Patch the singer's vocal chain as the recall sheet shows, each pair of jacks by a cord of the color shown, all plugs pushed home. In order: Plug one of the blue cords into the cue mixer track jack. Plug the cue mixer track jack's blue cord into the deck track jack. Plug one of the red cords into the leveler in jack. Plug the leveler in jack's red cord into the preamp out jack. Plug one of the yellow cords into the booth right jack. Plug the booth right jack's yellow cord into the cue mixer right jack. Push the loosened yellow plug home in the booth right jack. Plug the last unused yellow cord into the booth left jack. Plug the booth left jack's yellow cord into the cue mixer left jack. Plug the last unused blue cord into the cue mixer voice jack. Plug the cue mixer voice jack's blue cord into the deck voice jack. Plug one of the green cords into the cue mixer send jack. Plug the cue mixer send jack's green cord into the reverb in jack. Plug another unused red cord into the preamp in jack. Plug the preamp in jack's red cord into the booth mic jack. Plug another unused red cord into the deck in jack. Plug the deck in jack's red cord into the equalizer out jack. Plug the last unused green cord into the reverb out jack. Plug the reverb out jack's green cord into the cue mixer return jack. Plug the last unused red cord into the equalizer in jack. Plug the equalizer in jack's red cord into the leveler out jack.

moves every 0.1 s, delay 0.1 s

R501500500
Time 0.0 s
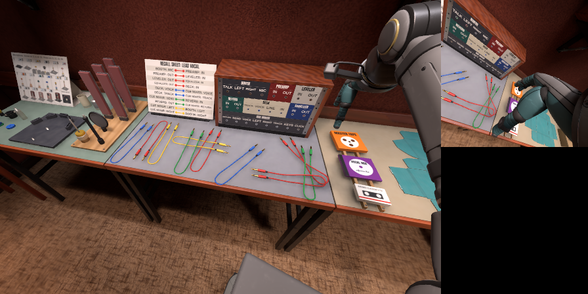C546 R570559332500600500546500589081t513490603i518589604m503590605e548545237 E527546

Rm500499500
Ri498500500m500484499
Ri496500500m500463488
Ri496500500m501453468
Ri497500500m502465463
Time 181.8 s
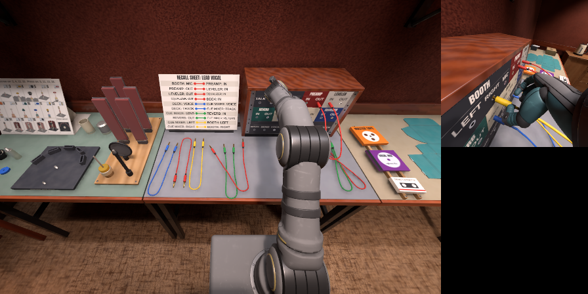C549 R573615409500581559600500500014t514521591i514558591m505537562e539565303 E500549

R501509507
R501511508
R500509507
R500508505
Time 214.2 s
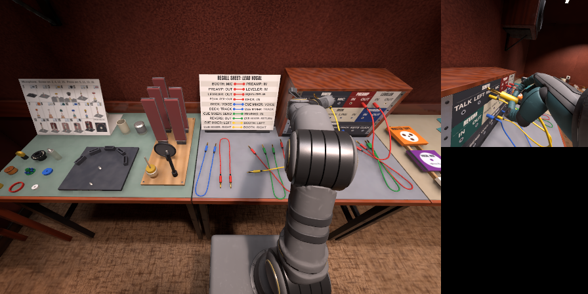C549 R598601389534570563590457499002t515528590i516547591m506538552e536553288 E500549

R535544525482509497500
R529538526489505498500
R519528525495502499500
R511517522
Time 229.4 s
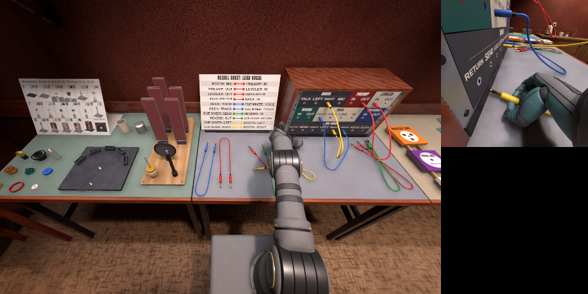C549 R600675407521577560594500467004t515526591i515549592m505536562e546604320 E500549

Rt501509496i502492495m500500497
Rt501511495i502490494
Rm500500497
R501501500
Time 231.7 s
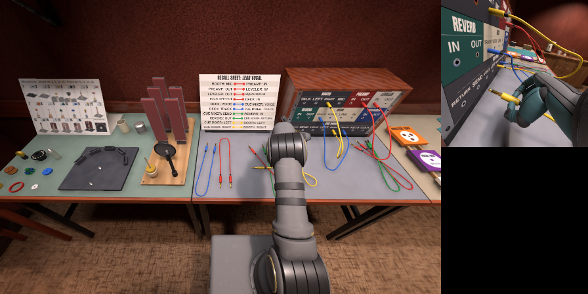C549 R600653395527582551596484476003t515527590i516547591m505538552e539579313 E500549

R513441492487491484500t501507497i501494497
R518440499489491484500t501505498i501496498
R521442507490491485500
R524450517492493487500
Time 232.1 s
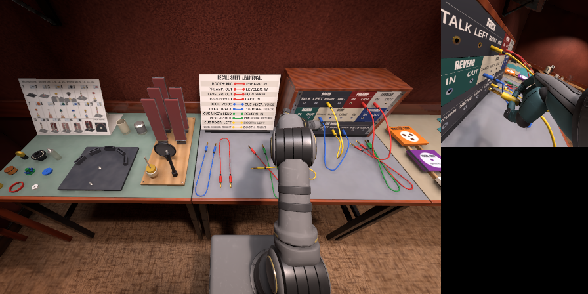C549 R604634392536583542593464490003t515527590i516547591m505538552e538570307 E500549

R524461524495495491500i501495497
R519479526497497495500t501507498i501494497
R512493524t501508497i501493496
R506500518t501509496i501492496
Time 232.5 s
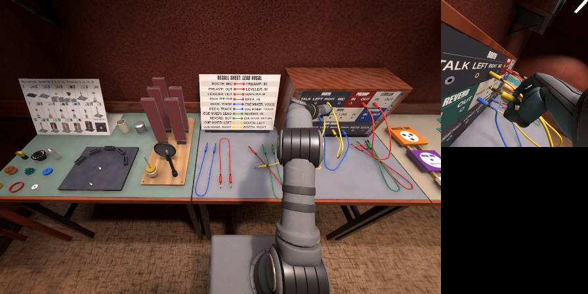C549 R611620398543581539588453500003t515527590i516547591m505538552e542571307 E500549

R502502513t500510495i501491495
R501500509t501511495i502490494
Rt500507497i501493497
R500500503t501504498i501496498
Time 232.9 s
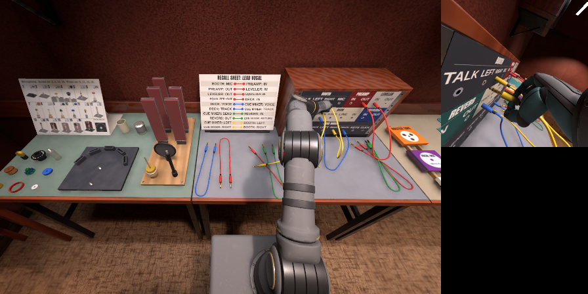C549 R613620403544581539588452500002t515528590i515547591m505538552e545576311 E500549

R500500501
hold
Rt500505498
hold
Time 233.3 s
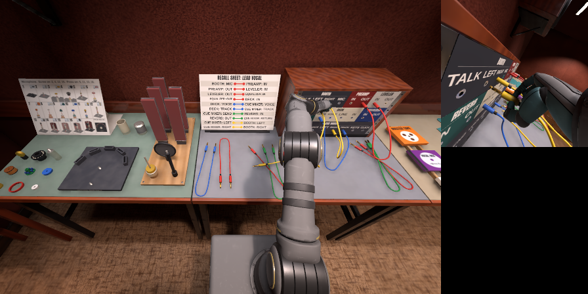C549 R613620404544581539588452500003t516527590i516547592m505538552e545577311 E500549

hold
hold
hold
R500500500501499499500
R500500501502498500500
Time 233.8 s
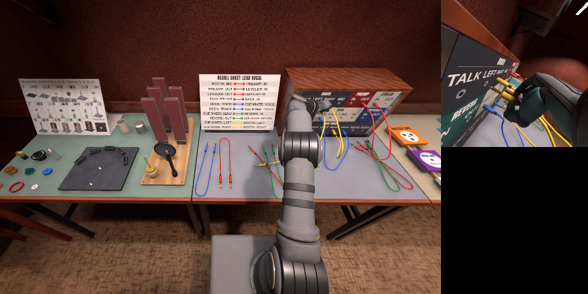C549 R613620404544581539588452500003t515527590i516547592m505538552e545577311 E500549

R501500501503497500500
R501499502
R501499502502498500500
R501499504
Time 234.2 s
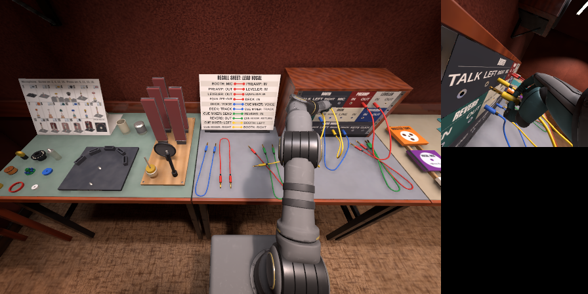C549 R613620404543580542588452501003t515527590i516547592m505538552e545576311 E500549

R501500505
R501500506
R500500506
R500499506
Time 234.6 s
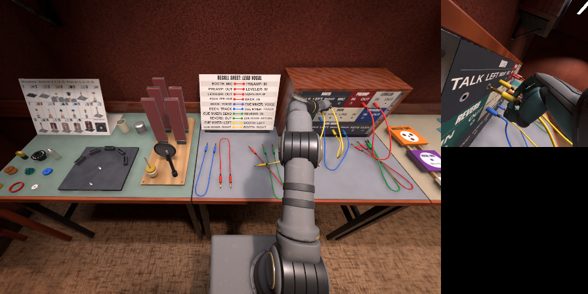C549 R613620406542580543588452502003t515527590i516547592m505538552e545577311 E500549

hold
R500499503
R500500501503499499500
R500500500506497499500
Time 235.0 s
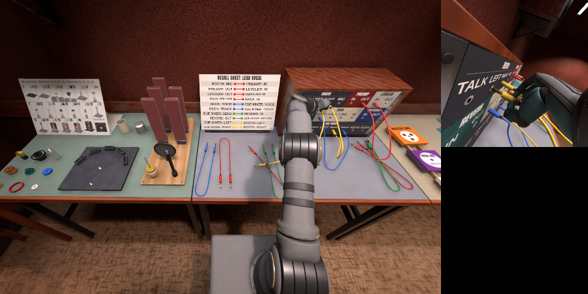C549 R613620408542580543588452502003t515527590i516547592m505538552e546579312 E500549

R500500500509495500500e489492497
R500500500511493500500
R501499499511494500500
R501500499510495500500
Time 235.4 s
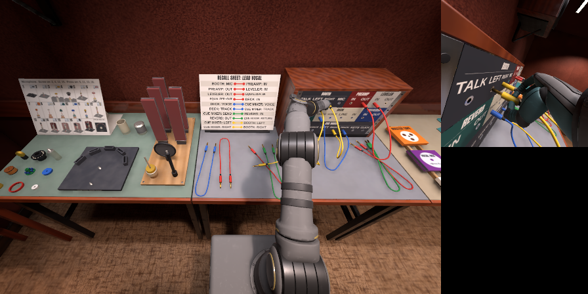C549 R613620408541575551587452502003t515527590i516547592m505538552e543577311 E500549

hold
R500500500503498500500
hold
hold
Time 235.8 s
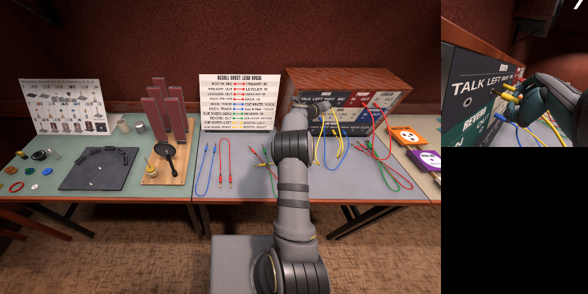C549 R613620408538571560587451501003t515527590i516547592m505538552e540576311 E500549

hold
Rt500506498i501494497m500500501
Rt501509496i502491495
Rt501510495i502490494
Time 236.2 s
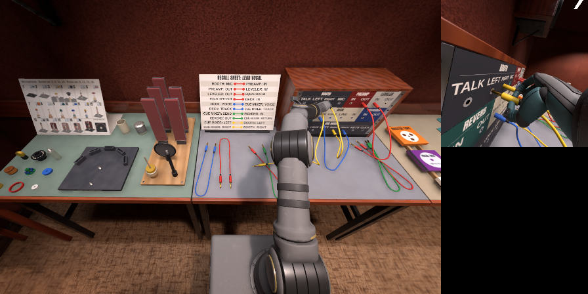C549 R613620408538570560587451502003t515527590i516547592m505538552e540576311 E500549

R500499502t501511495
R500499505t500513494i500488492
R500499508t501512495i501488493m500500499
R501500512t501511495i501489493
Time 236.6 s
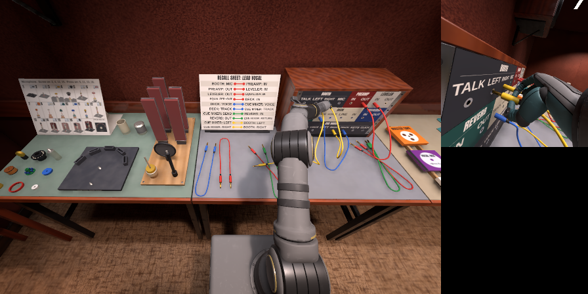C549 R613620409538570560587451501002t515528590i516547592m505538553e541577311 E500549

R500500516t502513494i502487492
R499500519t503515492i502485490
R499501521t504517492i502483489
R499501521t505519490i504483488
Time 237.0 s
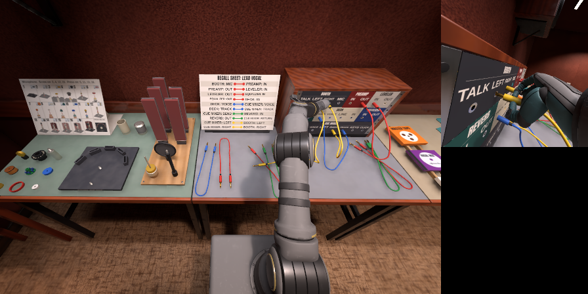C549 R613619412539570560587451501002t512528589i516547591m505538552e543580313 E500549

R499500520t506521489i504482487
R499501520t507521489
R499501517m500500501
hold
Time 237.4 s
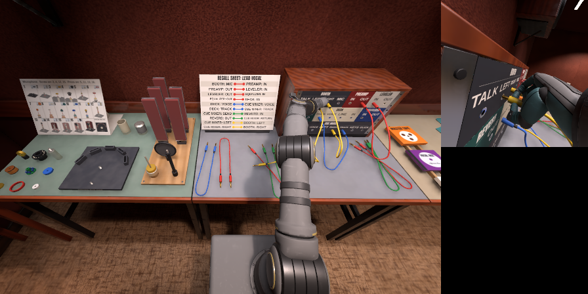C549 R614619416539570559587451501002t509528588i516546591m505538552e546584316 E500549

hold
hold
hold
hold
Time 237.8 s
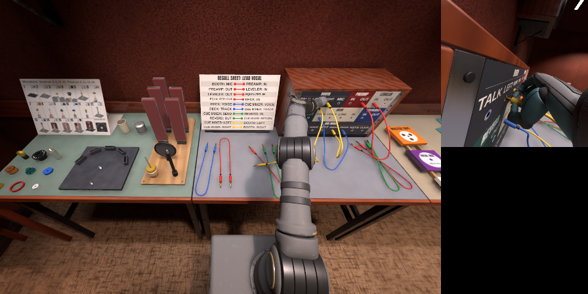C549 R614620417539570560587451500002t509528589i516546591m505538552e546585316 E500549

R500501507t504511495i502490494
R500501505t500499500i500499500
R500501503i500501500
R500501501t501498500i500501500
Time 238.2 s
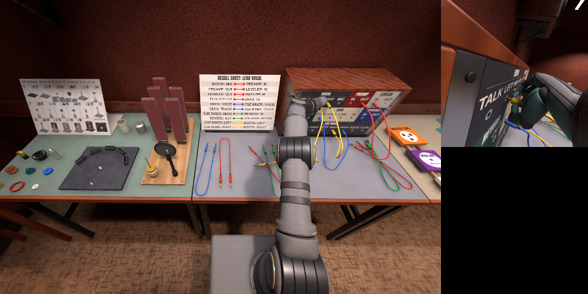C549 R613619417539570560587451501003t507527589i516547591m505538552e546585315 E500549

Rt501498500i500501500
R500500497t501497500i500502500
R500500493t502493502i498509500m500500502
R500500487t504495502i498510500m500499507
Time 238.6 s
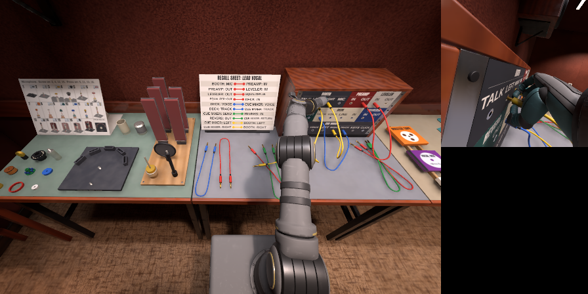C549 R613620416538570560587451502008t508524589i515549591m505538552e546584314 E500549

R500500479t505498501i499507500m500499506
R500500474t504502500i500502500m500499509
R501501475i500499500m500500508
R500500481
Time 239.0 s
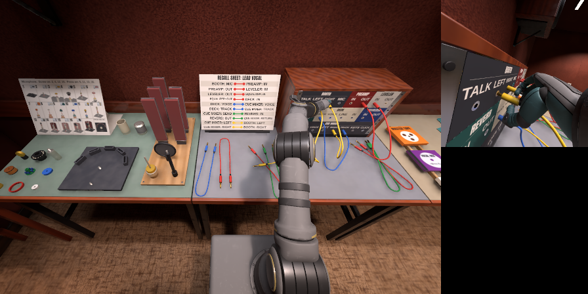C549 R613620410538570560587451502014t513521590i514558591m505536561e542578312 E500549

R500500489
Rm500500499
R500500498
Rm500500498
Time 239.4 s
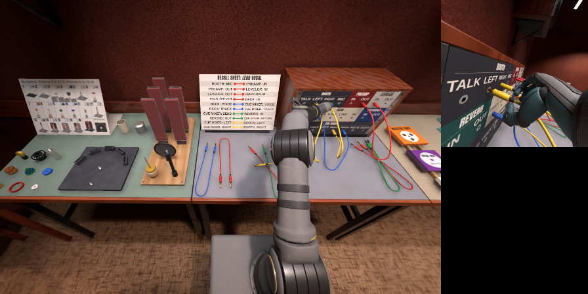C549 R613620406538570560587451502012t514522590i514557591m505537564e540574310 E500549

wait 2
Rt501502500i500498500
Rt501504500i501495500
Rt501504500
Rt500503500i500495500
Rt500502500i500495500
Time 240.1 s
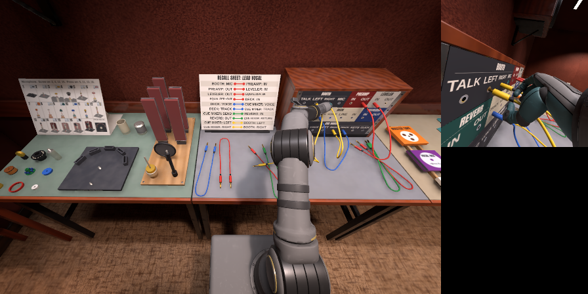C549 R613620406538571560587451502007t515525590i515553591m505537563e540574310 E500549

Rt500502500i500495500
Rt500502500i501495500
Rt500502500i501495500
Rt500503500i501495500
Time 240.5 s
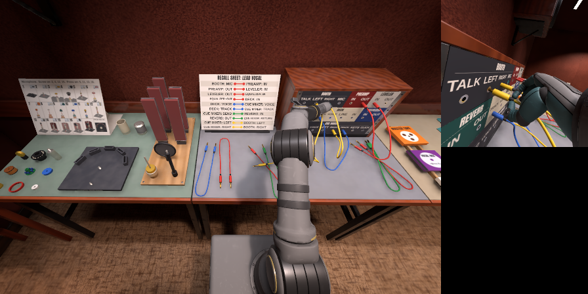C549 R613620406538571560587451502002t515528590i515547592m505537563e540574310 E500549

Rt500504500i500495499
Rt500504500i500495499
Rt500505500i500497499
Rt500503498i501496498
Rt501510494i502490493m500500498
Rt502516490i503485488m500500497
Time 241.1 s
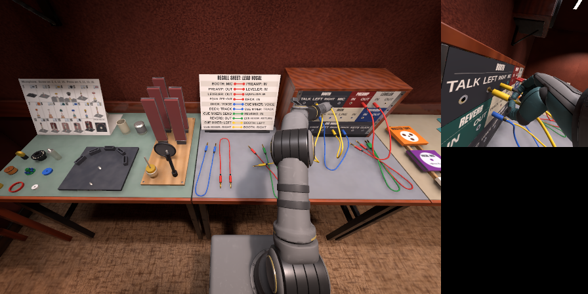C549 R613620406538570560587451502000t515530591i516544593m505537563e540574310 E500549

Rt502517490i503484488
Rm500500497
hold
Rm500500497
hold
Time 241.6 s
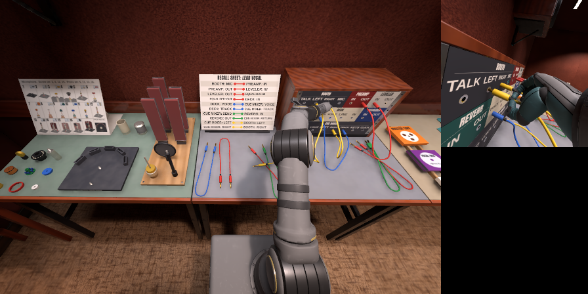C549 R613620406538570560587451502000t515531591i516543591m506537558e540574310 E500549

Rm500500497
hold
Rm500500498
Rm500500498
Rm500501498
R500499503
R500499506
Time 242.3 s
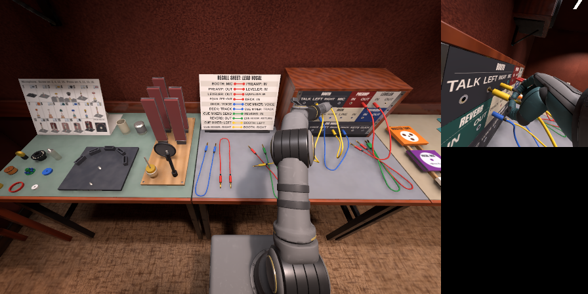C549 R613620406538570560587451502000t515531591i516543591m506537553e540574310 E500549

R500499511
R500500515
R499501519i503485490
R499501523
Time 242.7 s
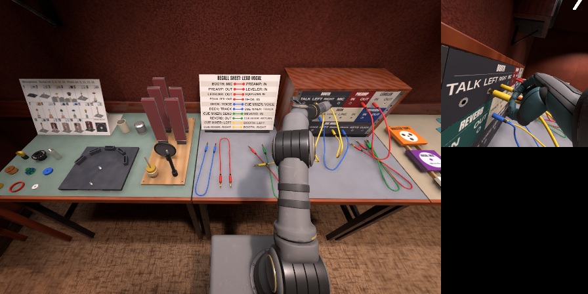C549 R613619408539570559587451501000t515531590i516543590m506538553e541575312 E500549

R498501523
R499501518
R498500516
hold
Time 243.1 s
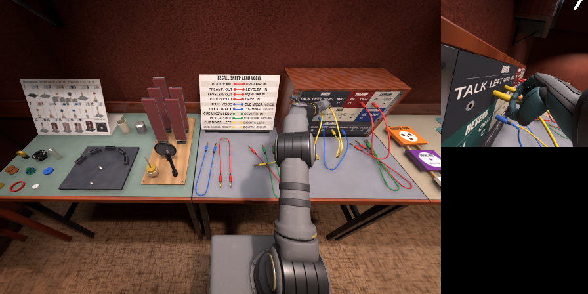C549 R614620412539570559587451501000t514531589i516542590m506538553e543579314 E500549

hold
R501503504499500500500
hold
hold
